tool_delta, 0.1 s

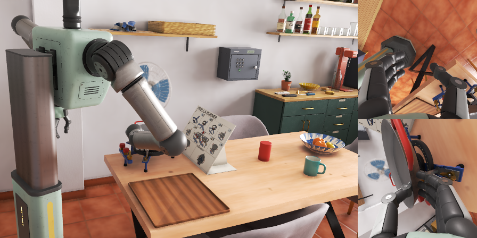R -138 632 1598, 13 54 83, -7 84 -54, 0, tips 0 -11 145, 23 6 146, 0 6 146, -23 7 146. L -578 607 1620, 1 100 1, 49 -1 87, 55, tips 0 37 145, 23 -35 146, 0 -36 147, -23 -35 146. Base. Camera 789, 2 29 96, 100 -6 0

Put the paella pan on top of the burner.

R501505503502500500500t500537472i500482491m500482491r500482491 L500500500500500500499t500500501i500500500r500500500 B500500500
